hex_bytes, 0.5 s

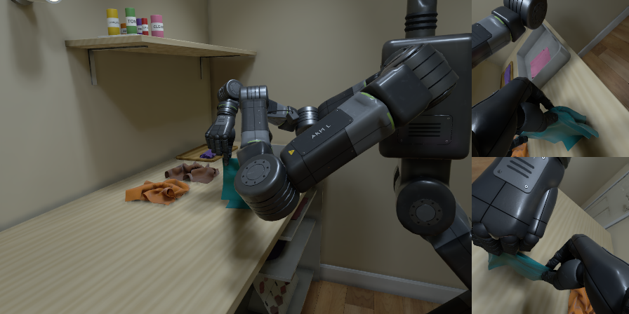R -33 257 1008, 4 100 -1, -35 0 -94, 0, tips 15 38 125, 17 52 126, 7 45 63, -10 43 56, -22 42 51. L 61 260 974, -17 98 7, -35 0 -93, 0, tips 14 -42 124, 16 -56 126, 7 -45 63, -10 -43 56, -22 -41 51. Base. Camera 1191, 0 24 97, 100 2 0

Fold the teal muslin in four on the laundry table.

7717855EB7FE7FC81DFFF8008008008008008008008008008008008008008008006E97895FA7F17E2823FFF800800800800800800800800800800800800800800800800800800
